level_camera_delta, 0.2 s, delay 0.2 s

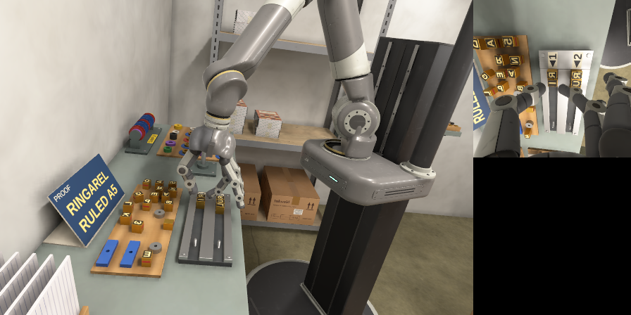R -39 394 684, -10 100 0, 100 10 -2, 23, tips 0 -25 175, 30 102 173, 0 22 178, -30 102 173. Base. Camera 463, 5 39 92, 99 -13 0

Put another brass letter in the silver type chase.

R483496510499573496502t500500500i500522485m500501500r500522485 B500500500
